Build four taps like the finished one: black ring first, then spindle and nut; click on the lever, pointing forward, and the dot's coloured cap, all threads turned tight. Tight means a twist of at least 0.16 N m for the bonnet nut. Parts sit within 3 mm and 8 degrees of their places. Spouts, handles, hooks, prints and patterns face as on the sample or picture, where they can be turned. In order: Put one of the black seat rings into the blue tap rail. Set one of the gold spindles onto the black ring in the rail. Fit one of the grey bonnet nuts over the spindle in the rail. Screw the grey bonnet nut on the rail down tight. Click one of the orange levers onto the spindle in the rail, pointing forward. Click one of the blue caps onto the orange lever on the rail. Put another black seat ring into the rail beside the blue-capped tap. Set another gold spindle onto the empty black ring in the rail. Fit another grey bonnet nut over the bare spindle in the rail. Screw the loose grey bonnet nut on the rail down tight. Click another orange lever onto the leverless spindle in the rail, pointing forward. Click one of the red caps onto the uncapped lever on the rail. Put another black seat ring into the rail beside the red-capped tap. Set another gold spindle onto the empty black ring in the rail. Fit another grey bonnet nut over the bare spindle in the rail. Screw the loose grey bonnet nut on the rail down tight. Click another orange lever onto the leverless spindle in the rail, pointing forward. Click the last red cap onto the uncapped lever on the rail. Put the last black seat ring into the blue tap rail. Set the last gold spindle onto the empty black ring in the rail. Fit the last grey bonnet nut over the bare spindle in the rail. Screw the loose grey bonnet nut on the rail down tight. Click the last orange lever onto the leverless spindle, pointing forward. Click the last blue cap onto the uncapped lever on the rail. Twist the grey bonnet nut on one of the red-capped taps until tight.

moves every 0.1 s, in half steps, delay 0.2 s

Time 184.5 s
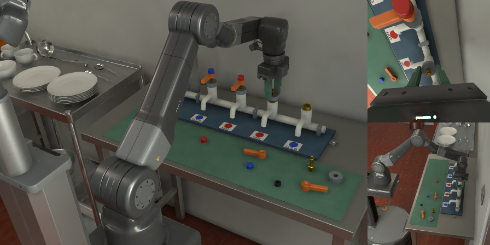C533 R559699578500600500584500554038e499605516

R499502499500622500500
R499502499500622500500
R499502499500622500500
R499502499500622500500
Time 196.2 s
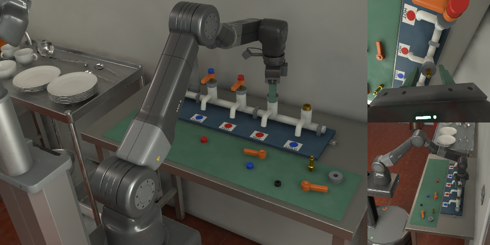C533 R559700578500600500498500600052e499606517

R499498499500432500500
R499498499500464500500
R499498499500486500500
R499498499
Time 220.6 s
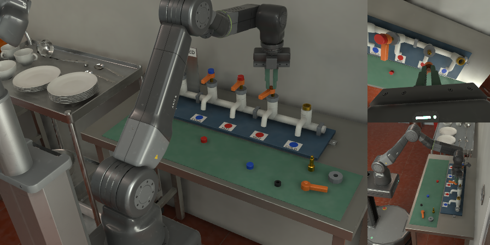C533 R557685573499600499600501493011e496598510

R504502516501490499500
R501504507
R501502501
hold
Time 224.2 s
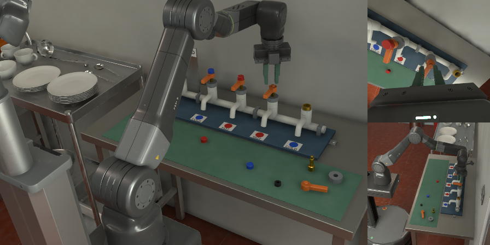C533 R554685576500600500600500498023e494598511

R397534466500530500500
R399544467500530500500
R402548467500530500500
R402552467500530500500
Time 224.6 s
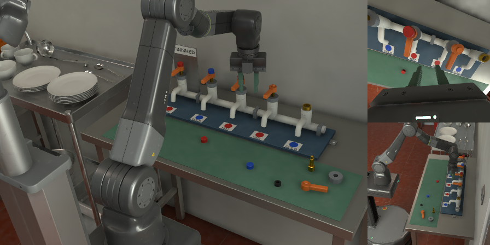C533 R533691569500600500597500476035e482588505

R402552467499530501500
R403552466499530501500
R407552467500528500500
R421554473500522500500
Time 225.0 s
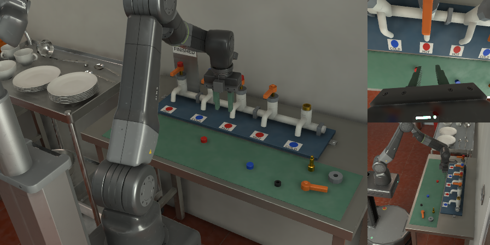C533 R512702562500600500589500455035e473584503

R440550480500516500500
R465542487
R483530491501504501500
R496520496
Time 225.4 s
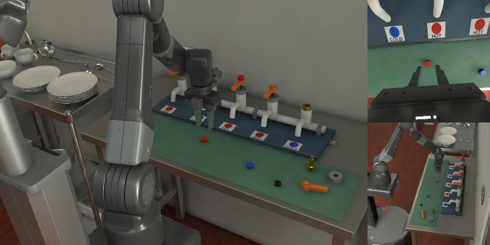C533 R499714557500600500583499445035e468584505

R500512497
hold
hold
R499498499
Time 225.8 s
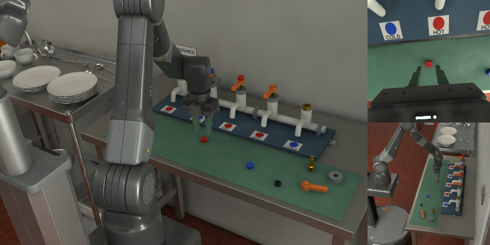C533 R498717557500600500583500444035e469586507

hold
R499502499
R500516497
R500528497
R500530497
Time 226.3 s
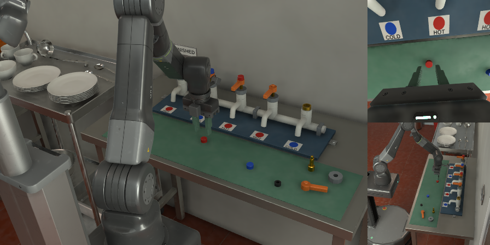C533 R498718557500600500583500444035e469586508

R500526500
R499518499
R499510499
R500504497
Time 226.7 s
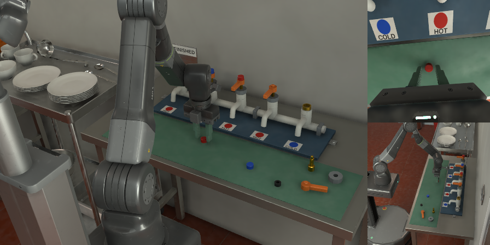C533 R498724557500600500583500444035e470589512

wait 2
R499498499500500500475
hold
R500500500
R501500499
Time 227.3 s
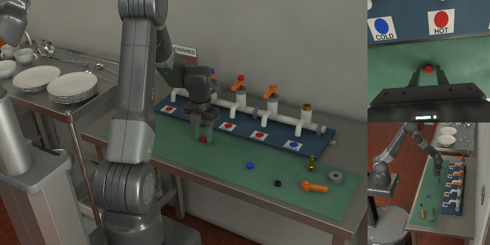C533 R498724557500600500583500444035e470590512

hold
hold
hold
hold
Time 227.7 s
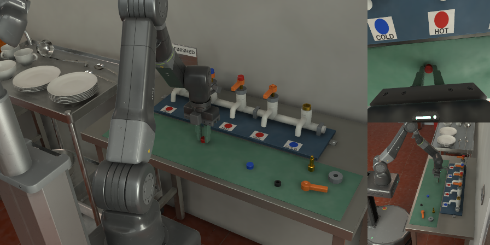C533 R498724557500600500583500444021e470590512

R508482500
R520462503
R545444512
R567434521
R583430526
R586430526
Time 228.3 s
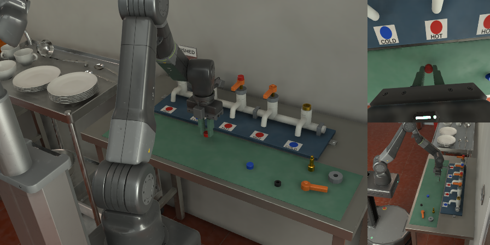C533 R505716559500600500583500444021e473587508

R586430526
R587432527
R589434529
R590436527
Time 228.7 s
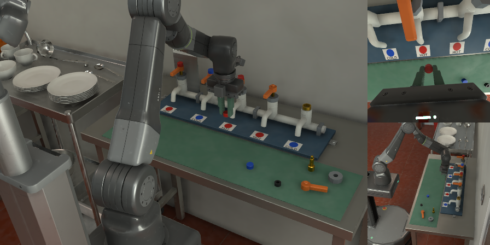C533 R523701566500600500583500444021e480588506

R591440529
R591446529
R586462526
R573478521
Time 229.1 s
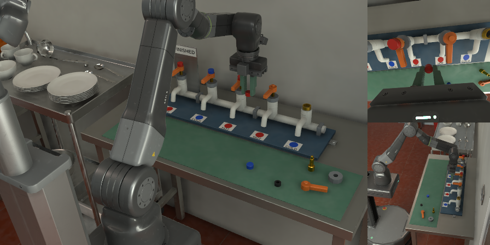C533 R543688572500600500583500444021e489593508

R552492517
R532498511
R518502505
R508504500
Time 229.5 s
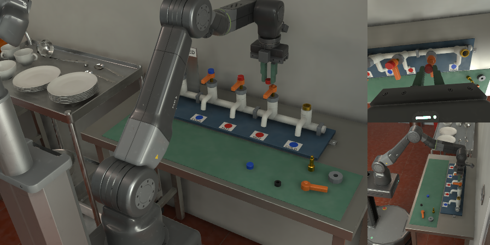C533 R557684577500600500583500444021e496600513

hold
R499500499
hold
hold
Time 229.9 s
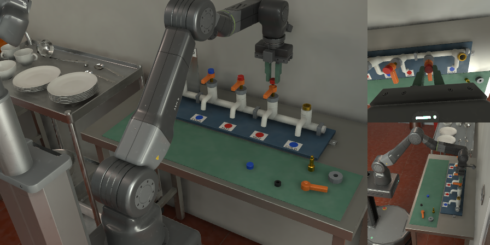C533 R559685578500600500583500444021e497601513

R499506499
R499512499
R499516499
R499514499
R499508499
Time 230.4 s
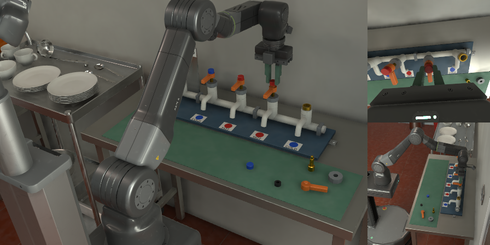C533 R559687578500600500583500444021e497602514

hold
hold
R499512499
R499524499
R499528499
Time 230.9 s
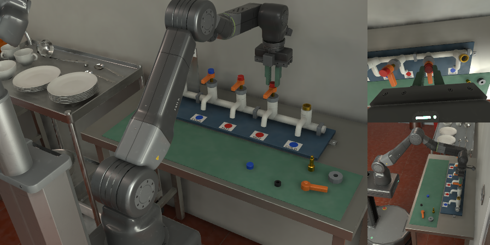C533 R559688578500600500583500444021e497602514

R497528500
R497514500
R499498499
R499494499
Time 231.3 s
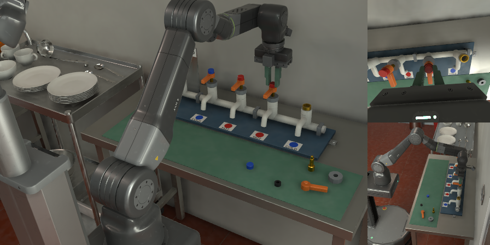C533 R559688578501600500583500444021e497602514

hold
hold
R499494499500500500512
hold
hold
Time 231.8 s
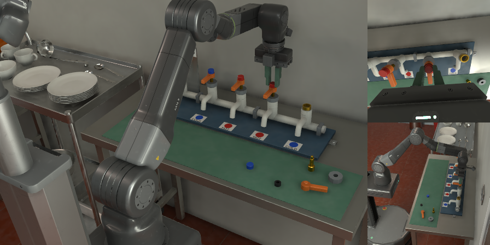C533 R559688578500600500583500444021e497602514

hold
R499498499
hold
hold
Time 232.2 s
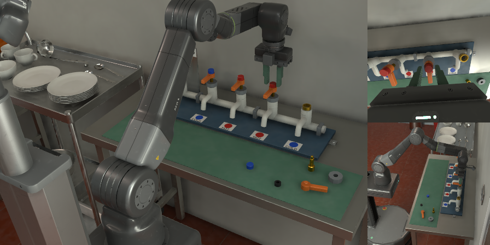C533 R559688578500600500583500444033e497602514

hold
R497480494
R496462487
R494458459
R490472429
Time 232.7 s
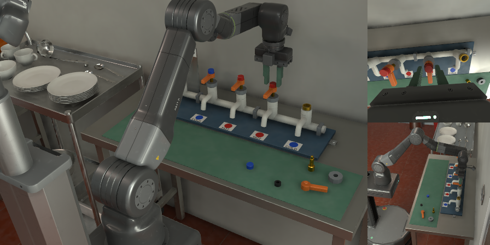C533 R559685577500600500583500444033e496600512

R488494406
R486514396
R486530396
R486540399
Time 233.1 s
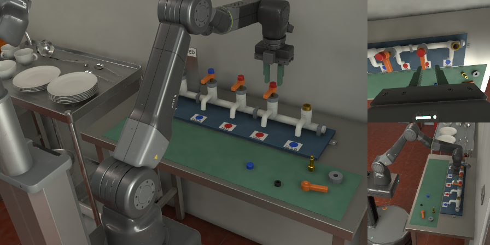C533 R557682562500600500583500444033e493589501

R486546402
R486548402
R486548402
R486550402
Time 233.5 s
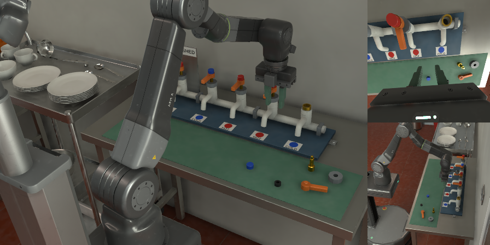C533 R555691541500600500583500444033e492583491

R488550404
R486550405
R486548405
R486546408
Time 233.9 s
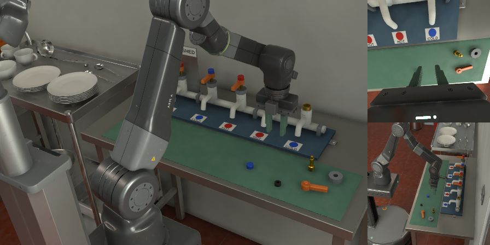C533 R552703517500600500583500444033e494581484

R490542421
R491536439
R494528459
R495520474
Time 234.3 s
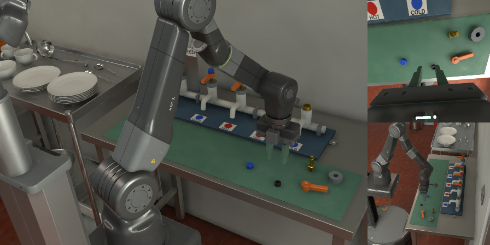C533 R551712502500600500583500444033e497581480

R497514489
R497508497500498500500
R497504500
hold
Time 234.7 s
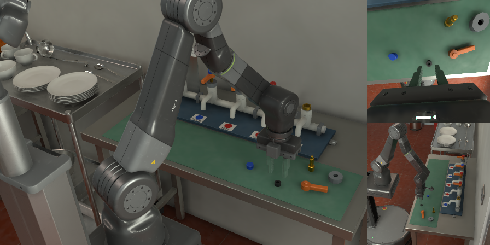C533 R550716497500600500583500444033e499582480

hold
hold
R499514499
R499530499
R499534499
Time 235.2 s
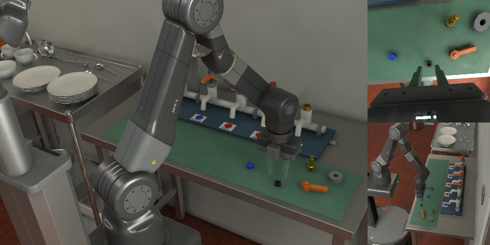C533 R550717497500600500583500445033e500583481

R499526499
R497518500
R497510500
R497504500
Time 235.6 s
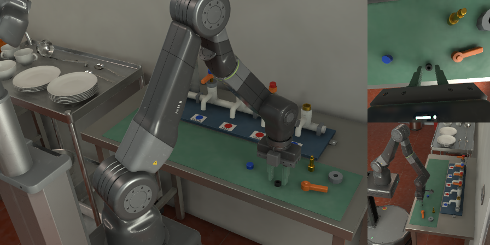C533 R550723497500600500583500445033e504586484

R499500499
hold
R499498499500500500475
hold
